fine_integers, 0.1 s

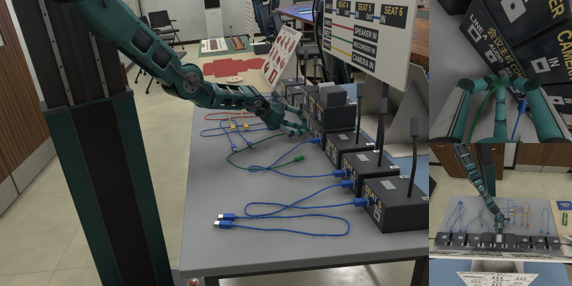R 37 644 37, 39 76 -52, 91 -21 37, 9, tips 0 -14 152, 8 4 149, -13 8 152. Base. Camera 829 -111 508, -80 41 -43, 50 86 -10
3730,64402,3728,-17796,-17398,-13305,910,0,-1423,15216,776,448,14910,-1330,768,15186,0,0,0

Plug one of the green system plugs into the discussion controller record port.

3939,64553,3875,-17840,-16392,-12586,0,0,-850,14952,626,398,14860,-581,218,14835,-2,0,-1
